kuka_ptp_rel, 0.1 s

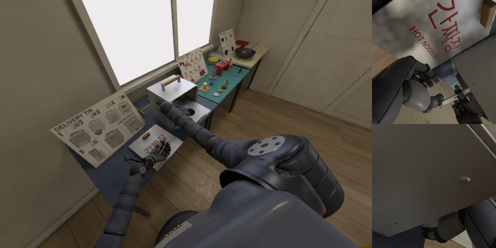R joints 31 19 -17 75 -18 -100 85, 585 -398 120, 1 -9 -100, 14 -99 9, 54, tips 16 13 123, 24 85 125, 6 79 125, -10 43 56, -22 42 51. L joints 18 -2 -47 74 50 -31 137, 507 -203 119, 40 -89 20, -8 18 98, 22, tips 15 -28 124, 21 -66 125, 4 -65 125, -13 -65 121, -27 -67 109. Torso joints 784. Base. Head -39 48. Camera 111 -50 734, 52 -42 -75, -63 -78 0

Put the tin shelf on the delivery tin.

R: PTP_REL {A1 -0.06, A2 0.05, A3 0.04, A4 0.15, A5 0.02, A6 -0.05, A7 -0.03}
R: GRIP(45.1)
R: SET_thumb({thumb_x -1.5, thumb_y -19.0, thumb_z 3.0})
R: SET_index({index_x 1.0, index_y 14.0, index_z 1.0})
R: SET_middle({middle_x 0.9, middle_y 7.0, middle_z 2.0})
L: PTP_REL {A1 -0.04, A2 0.01, A3 0.00, A4 0.08, A5 -0.09, A6 -0.02, A7 0.05}
L: GRIP(22.6)
